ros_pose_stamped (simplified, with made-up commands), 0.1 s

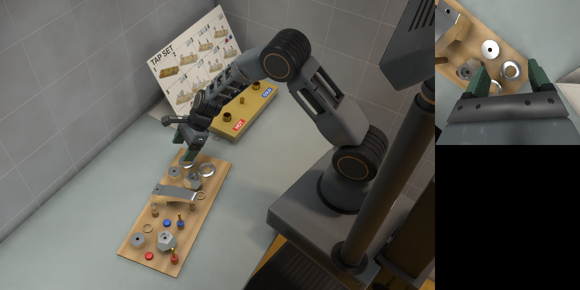R 533 187 923, 17 45 -88, 94 -35 0, 72. Base. Camera -149 724 1938, 46 -47 -76, -71 -70 0
pose: {position: {x: 0.5330, y: 0.1869, z: 0.9226}, orientation: {x: -0.794, y: -0.554, z: -0.205, w: 0.143}}
gripper: {position: 0.0720}
base: {forward: 0.0000, left: 0.0000, turn_left: 0.000}

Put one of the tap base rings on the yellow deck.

pose: {position: {x: 0.5338, y: 0.1857, z: 0.8916}, orientation: {x: -0.794, y: -0.553, z: -0.209, w: 0.143}}
